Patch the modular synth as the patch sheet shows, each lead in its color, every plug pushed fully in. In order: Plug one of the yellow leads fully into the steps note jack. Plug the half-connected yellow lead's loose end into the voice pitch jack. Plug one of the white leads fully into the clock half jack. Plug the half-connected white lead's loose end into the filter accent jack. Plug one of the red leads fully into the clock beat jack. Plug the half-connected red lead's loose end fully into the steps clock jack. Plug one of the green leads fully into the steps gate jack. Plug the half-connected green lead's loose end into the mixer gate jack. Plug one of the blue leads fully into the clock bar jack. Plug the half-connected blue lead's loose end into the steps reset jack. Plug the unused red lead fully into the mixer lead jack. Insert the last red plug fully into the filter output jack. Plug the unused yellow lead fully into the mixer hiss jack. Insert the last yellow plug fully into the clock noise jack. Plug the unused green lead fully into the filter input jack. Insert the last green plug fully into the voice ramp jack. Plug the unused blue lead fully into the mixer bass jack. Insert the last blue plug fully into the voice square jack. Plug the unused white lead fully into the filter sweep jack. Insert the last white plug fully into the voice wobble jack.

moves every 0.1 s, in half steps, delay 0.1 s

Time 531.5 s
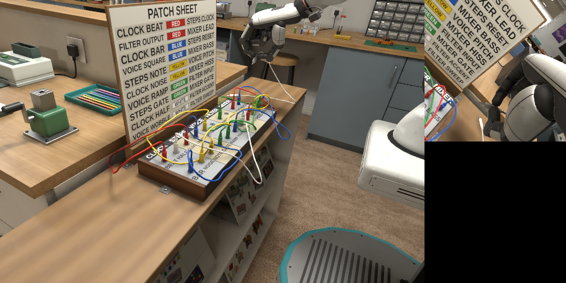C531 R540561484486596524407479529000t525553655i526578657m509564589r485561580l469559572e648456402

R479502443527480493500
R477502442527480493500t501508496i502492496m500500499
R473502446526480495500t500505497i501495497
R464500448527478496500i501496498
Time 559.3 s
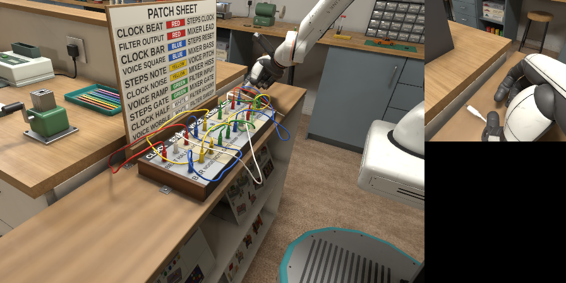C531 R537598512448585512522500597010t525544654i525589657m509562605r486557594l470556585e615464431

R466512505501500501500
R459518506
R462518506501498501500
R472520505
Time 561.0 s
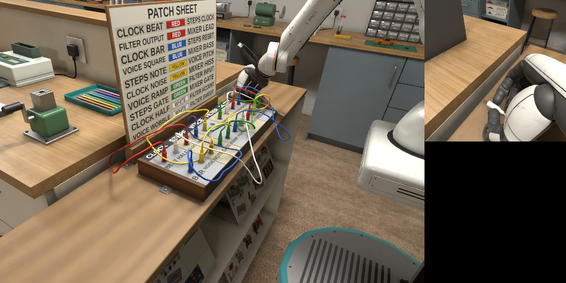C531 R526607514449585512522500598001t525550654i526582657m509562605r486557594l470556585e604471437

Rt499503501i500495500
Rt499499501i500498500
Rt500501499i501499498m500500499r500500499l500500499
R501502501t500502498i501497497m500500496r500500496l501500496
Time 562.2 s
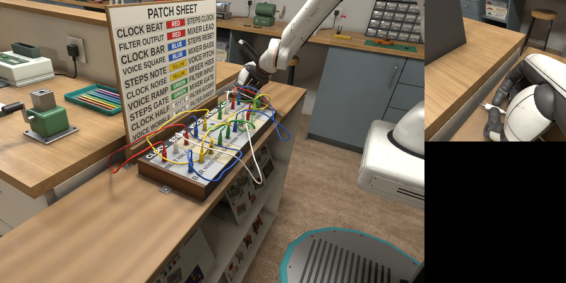C531 R526604514449585512522500597000t525552654i526577656m509562596r486558585l470557577e606469436

R513480496i500498500l501500501
R510486496t500502499r499500501
hold
hold
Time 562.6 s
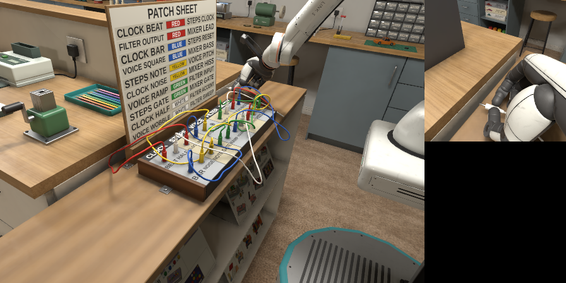C531 R528600514449585512522500597000t525552654i526577657m509562596r486559586l470557578e609467434

hold
R503498500
R504494499t500503499i500497499
R513472496503498500500t501504498i501496498m500501498r500501498l500500498
R524448493507498502500m500501497r500501497l500501497
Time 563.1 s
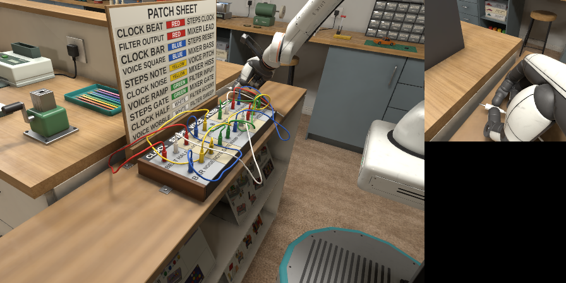C531 R528600514449585512522500597000t525552654i526577657m509562596r486558586l470557578e609467434

R537426489508498503500t501505498i501495498m500501496r500501496
R541412485511496503500m500501496r500501497l500501497
R539404480514492500500t501506497i501495497r500501497
R530410474514488497500t501507497i501494497m500500498r500502498l500501498
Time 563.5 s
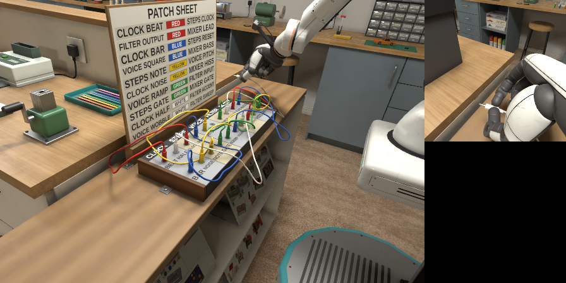C531 R535584512447583517520493598000t525552654i526577657m509563592r486559582l469559575e622460424

R509424463516480493500t501508496i501493496m500500498r500501498
R491446453517472486500t501509496i501492496
R484462449516470482500t501510495i501491495
R484470446516470482500
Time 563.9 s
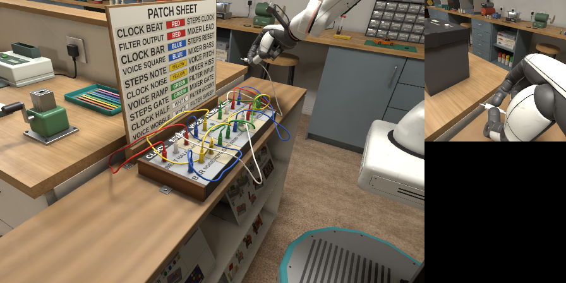C531 R538568504449584520505480598000t525552654i526577657m509564589r486561580l468559573e636456413

R486474445516470482500
R488478442516470482500
R488482445514472483500
R490488446514470483500
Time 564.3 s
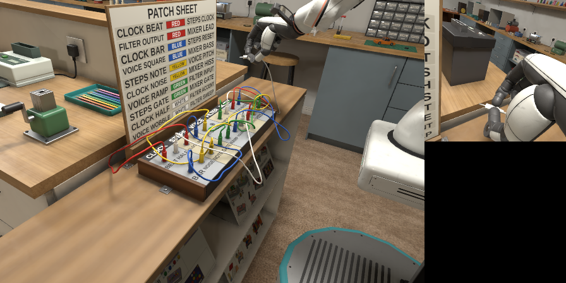C531 R535562492457588521480468593000t525552654i526577657m509564589r486561580l468559573e644455407

R490492446516470482500
R488496447515472480500
R484498449513472482500
R480500450514470483500
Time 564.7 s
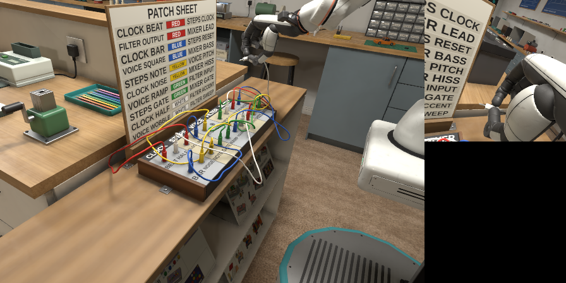C531 R533561481465591524456462581000t525552654i526577657m509564589r486561580l468559573e649456404

R477498453516470482500
R477498456516472482500
R477498453516472482500
R478500454516472485500t502509496i502492496
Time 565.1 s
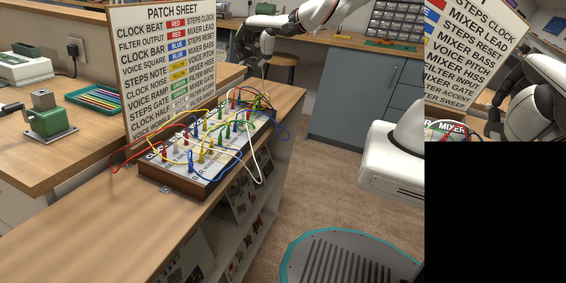C531 R529561470473592529434460564000t525552654i526577657m509564589r486561580l468559573e651456404

R480498456516470485500t501508496i501493496r499501499l501500499
R478500457517472483500t502509496i502492496
R474500456517472486500t501510496i501491495
R471500456517470486500
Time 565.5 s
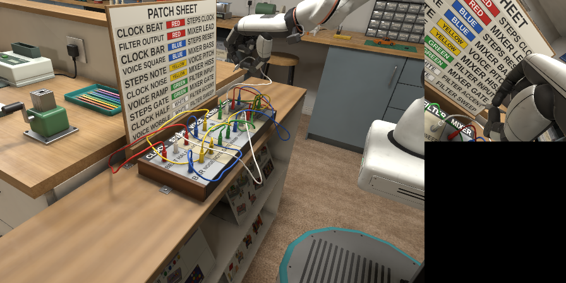C531 R524561461478590537418463543000t525552654i526577657m509564589r485561579l469560572e650456405

R470500460519472485500
R467500460519472485500
R467500460519472488500
R467498463519472488500
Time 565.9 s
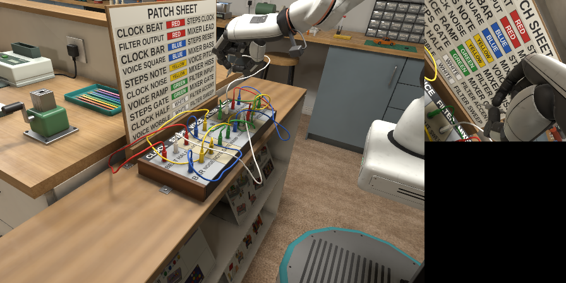C531 R517561452480587546407469518000t525552655i526577657m509564589r485561579l469560572e647455406

R467500463520474486500
R465502461521474488500
R472510465517476489500
R478520474513480488500
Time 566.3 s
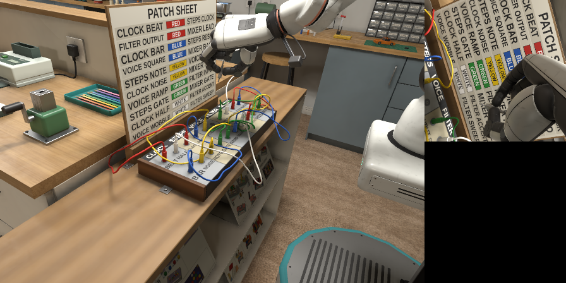C531 R509561444479580556403478494000t525552655i526577657m509564589r485561579l469560572e641455407

R486534486507488487500
R492546494502494490500
R497550497499498490500
R500552500499498490500
